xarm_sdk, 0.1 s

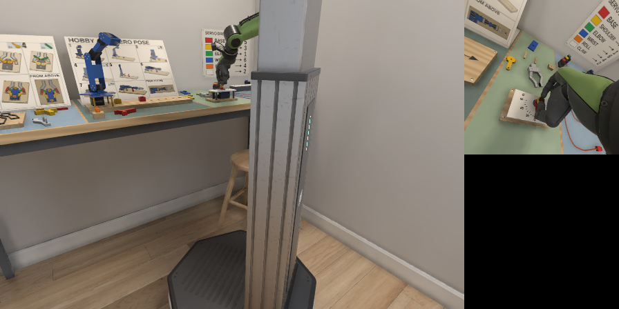R 271 -421 866, -1 1 -100, 70 -72 -2, 3, tips 18 33 106, 19 59 108, 6 44 67, -10 41 60. Base. Camera -233 625 990, 37 -85 -37, -92 -40 0
arm.set_servo_cartesian([270.6, -421.3, 865.6, -179.0, 0.2, 44.1])
arm.set_gripper_position(29)
arm.move_thumb(17.6, 33.3, 105.9)
arm.move_index(18.7, 59.3, 107.8)
arm.move_middle(6.3, 43.9, 67.5)
arm.move_ring(-10.1, 41.1, 60.2)
base.move(0.0, 0.0, 0.0)

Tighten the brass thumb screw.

arm.set_servo_cartesian([270.5, -422.0, 864.5, -178.5, 0.3, 15.1])
arm.set_gripper_position(5)
arm.move_thumb(17.6, 36.6, 104.8)
arm.move_index(19.0, 54.9, 106.1)
arm.move_middle(6.3, 43.8, 67.5)
arm.move_ring(-10.1, 41.7, 59.7)
base.move(0.3, 0.0, 0.0)
